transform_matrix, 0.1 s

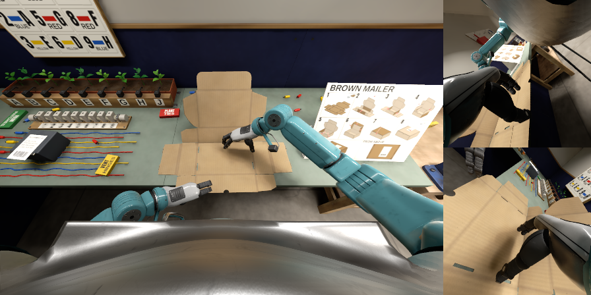R 432 -72 40, 4 -2 -100, 20 98 -1, 96, tips 15 -12 123, 21 105 124, 4 106 125. L 248 77 36, 35 -29 -89, -26 88 -39, 52, tips 15 -14 125, 21 -80 125, 4 -81 125. Base. Head 0 57. Camera 95 0 566, 54 0 -84, 0 -100 0
right matrix: -0.979 0.200 0.039 0.432 0.199 0.980 -0.020 -0.072 -0.043 -0.012 -0.999 0.040; gripper: 0.096; thumb: 0.015 -0.012 0.123; index: 0.021 0.105 0.124; middle: 0.004 0.106 0.125
left matrix: -0.900 -0.260 0.350 0.248 -0.368 0.883 -0.291 0.077 -0.233 -0.391 -0.891 0.036; gripper: 0.052; thumb: 0.015 -0.014 0.125; index: 0.021 -0.080 0.125; middle: 0.004 -0.081 0.125
base: 0.000 0.000 0.000
head: 0.001 0.999

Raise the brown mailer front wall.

right matrix: -0.996 0.071 0.053 0.434 0.071 0.997 -0.005 -0.058 -0.053 -0.001 -0.999 0.026; thumb: 0.015 -0.013 0.123; index: 0.021 0.106 0.124; middle: 0.004 0.107 0.125
left matrix: -0.917 -0.114 0.383 0.231 -0.252 0.909 -0.332 0.061 -0.311 -0.401 -0.862 0.030; thumb: 0.015 -0.013 0.124; middle: 0.004 -0.080 0.125
